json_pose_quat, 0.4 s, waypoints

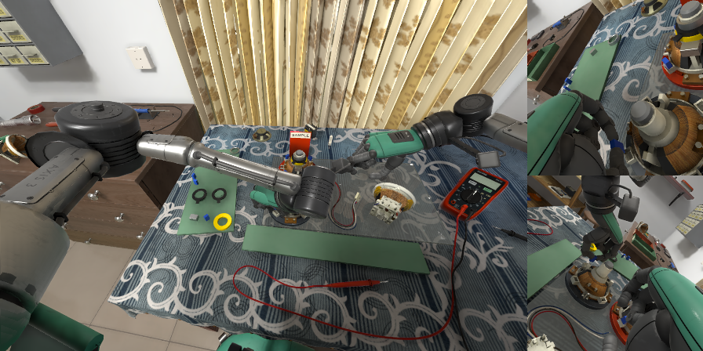R 543 -76 106, -9 33 -94, -26 90 35, 22, tips 17 21 106, 17 73 108, 6 44 74, -10 40 66, -22 39 59. L 441 113 48, 3 6 -100, -56 -83 -7, 2, tips 18 -34 106, 19 -57 108, 6 -45 63, -10 -42 56, -22 -41 51. Base. Head 18 36. Camera 171 26 474, 63 25 -73, 30 -95 -6
{"right": {"position": [0.543, -0.076, 0.106], "rotation": [0.024, 0.136, -0.975, -0.174], "gripper": 0.022, "thumb": [0.017, 0.021, 0.106], "index": [0.017, 0.073, 0.108], "middle": [0.006, 0.044, 0.074], "ring": [-0.010, 0.040, 0.066], "little": [-0.022, 0.039, 0.059]}, "left": {"position": [0.441, 0.113, 0.048], "rotation": [0.034, -0.955, 0.293, -0.006], "gripper": 0.002, "thumb": [0.018, -0.034, 0.106], "index": [0.019, -0.057, 0.108], "middle": [0.006, -0.045, 0.063], "ring": [-0.010, -0.042, 0.056], "little": [-0.022, -0.041, 0.051]}, "base": [0.000, 0.000, 0.000], "head": [0.315, 0.627]}

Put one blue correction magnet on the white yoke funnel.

{"right": {"position": [0.543, -0.075, 0.106], "rotation": [0.024, 0.136, -0.975, -0.173], "thumb": [0.016, 0.021, 0.106], "index": [0.016, 0.073, 0.108], "middle": [0.006, 0.043, 0.074], "ring": [-0.010, 0.040, 0.065], "little": [-0.021, 0.039, 0.058]}, "left": {"position": [0.439, 0.108, 0.040], "rotation": [0.032, -0.956, 0.293, -0.004], "gripper": 0.000, "thumb": [0.019, -0.043, 0.102], "index": [0.020, -0.048, 0.103], "middle": [0.006, -0.044, 0.063], "ring": [-0.010, -0.043, 0.056], "little": [-0.021, -0.041, 0.052]}, "base": [0.001, 0.000, 0.000]}
